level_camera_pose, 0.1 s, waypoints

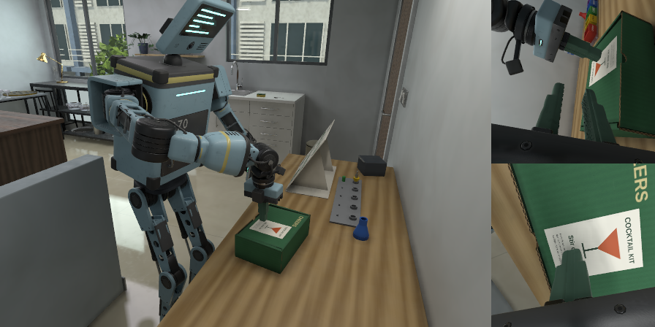R 66 503 854, 5 100 8, 87 0 -50, 0. L 63 453 1005, 21 9 -97, -13 99 6, 23. Base. Camera 614, 1 35 94, 100 -2 0
R517626464505600508587500450000 L516613501521509403487599506023 B500500500

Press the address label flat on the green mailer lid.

R514632465505600508587500450000 L516613501519508402488599506023
